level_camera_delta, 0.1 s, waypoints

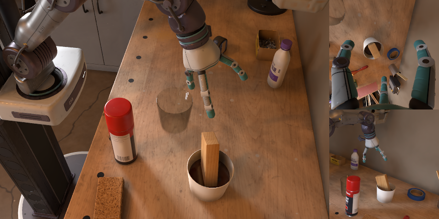R 102 509 503, 37 92 -15, 67 -38 -64, 119, tips 0 -69 123, 60 34 123, -60 35 123. Camera 758, -1 75 66, 100 1 0

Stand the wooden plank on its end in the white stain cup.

R496491506501500502500t500500501i500500500m500500500
